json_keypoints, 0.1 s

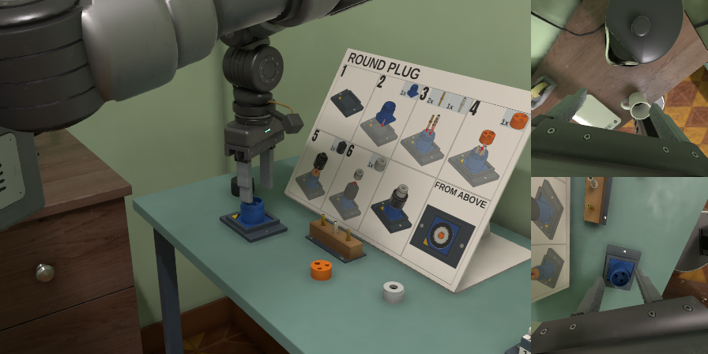R 541 -229 75, 0 0 -100, -99 12 0, 54. L 436 412 276, 0 0 -100, 0 -100 0, 110. Base. Camera -327 -656 502, 83 39 -39, 42 -91 -2
{"right": {"points": [541.3, -228.7, 194.9, 578.0, -233.0, 75.0, 504.9, -224.3, 74.9]}, "left": {"points": [435.6, 412.7, 395.9, 435.5, 347.5, 276.0, 435.5, 477.5, 275.8]}, "base": [0.0, 0.0, 0.000]}

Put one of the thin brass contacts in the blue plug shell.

{"right": {"points": [533.2, -277.9, 197.8, 551.9, -279.9, 77.8, 514.5, -275.4, 77.8]}, "left": {"points": [435.3, 411.4, 396.6, 435.4, 346.4, 276.6, 435.4, 476.4, 276.6]}, "base": [-0.1, 0.0, 0.000]}
